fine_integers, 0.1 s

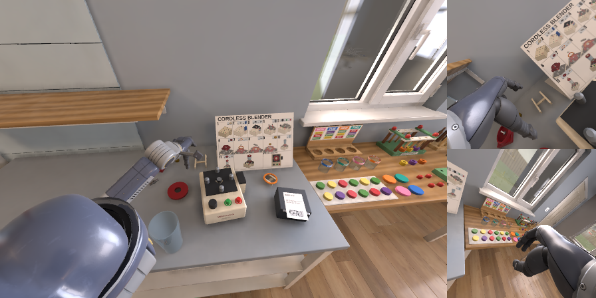R 477 -319 338, 34 -3 -94, 94 -8 34, 26, tips 15 26 125, 24 68 126, 6 67 125, -10 40 66, -21 39 60. L 493 432 187, 32 12 -94, -87 -35 -35, 96, tips 15 10 123, 23 -100 126, 6 -104 126, -10 -40 66, -22 -39 60. Base. Head 30 39. Camera 107 42 656, 67 38 -64, 50 -87 0
47716,-31935,33845,21117,19381,3464,2636,1501,2598,12478,2388,6761,12572,608,6707,12519,-969,4038,6584,-2105,3864,5982,49349,43173,18720,-23541,15845,-2933,9600,1513,1044,12348,2348,-10046,12597,609,-10423,12564,-976,-4022,6615,-2150,-3882,5985,0,0,0,5179,6887

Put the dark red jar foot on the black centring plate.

47745,-31932,33849,21120,19383,3465,2653,1493,2581,12537,2417,6838,12575,604,6680,12513,-972,4043,6581,-2081,3857,5987,49063,46050,14145,-24498,14420,-2442,9600,1513,1096,12388,2378,-10340,12522,603,-10447,12561,-979,-4005,6597,-2110,-3931,5947,6,1,-2,5176,6888
